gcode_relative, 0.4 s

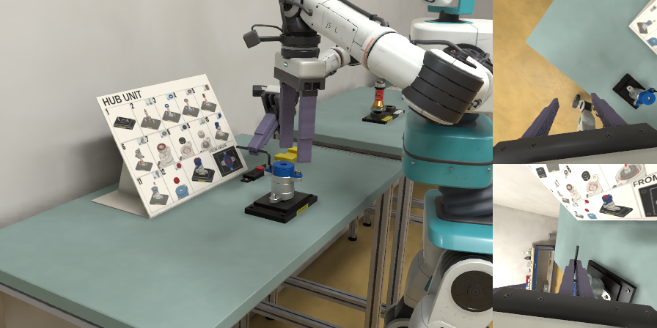R 487 50 135, 22 84 -50, -14 -48 -87, 5. L 337 368 238, 0 0 -100, 50 -86 0, 80. Base. Camera 182 1353 531, 23 -92 -31, -97 -25 2

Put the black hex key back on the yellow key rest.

T1 G91 G1 X0.0 Y-0.1 Z9.0 A0.0 B0.0 C0.0 S0.0
